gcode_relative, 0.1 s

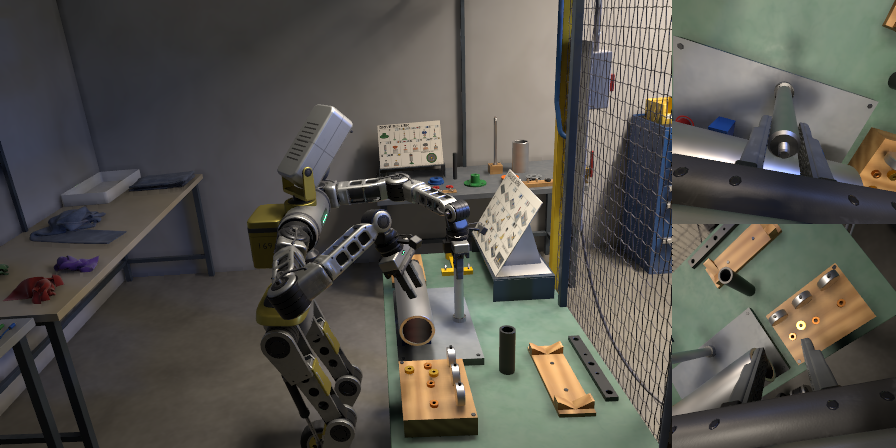R 392 -340 1097, 41 0 -91, -31 -94 -14, 40. L 526 -17 978, 0 0 -100, 14 -99 0, 30. Base. Camera 416 -1629 1775, -15 92 -35, 99 13 -10

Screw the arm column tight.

T2 G91 G1 X0.0 Y0.0 Z0.0 A0.0 B0.0 C-11.7 S16.7
